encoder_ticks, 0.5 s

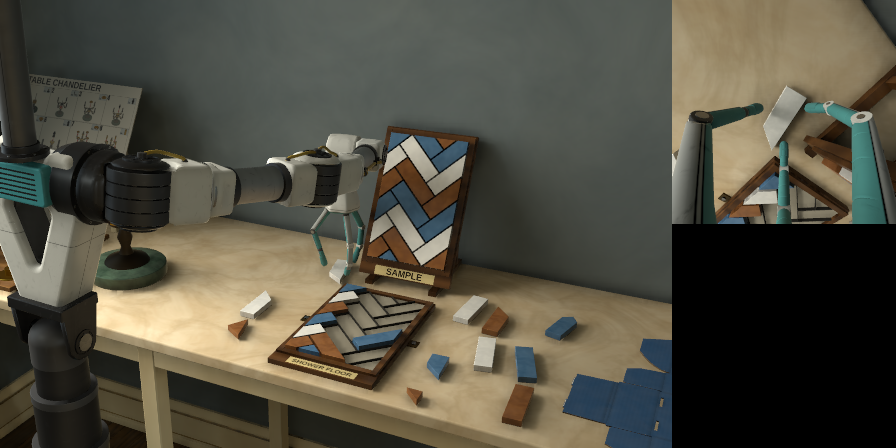R joints 80 23 -86 35 -96 82 -91, 726 -221 26, 0 0 -100, 22 -97 0, 73, tips 0 -42 199, 37 22 200, -37 22 199. Torso joints 391. Base. Camera -964 -1072 916, 82 42 -38, 46 -89 0
2963,2313,1072,2448,958,2980,1013,73,0,-42,199,37,22,200,-37,22,199,391,0,0,2048

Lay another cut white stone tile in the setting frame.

2953,2302,1072,2426,958,2969,1002,30,0,-30,200,18,10,200,-23,13,199,391,0,0,2048
